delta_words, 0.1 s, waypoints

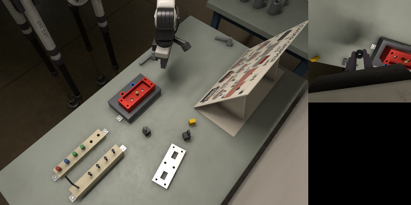R 28 725 607, 0 100 1, -23 1 -97, 20. Base. Camera 823, -1 87 50, 100 2 0

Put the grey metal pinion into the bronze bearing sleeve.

R left 51 up 15 near 60 cw 14 close 20 B501501500
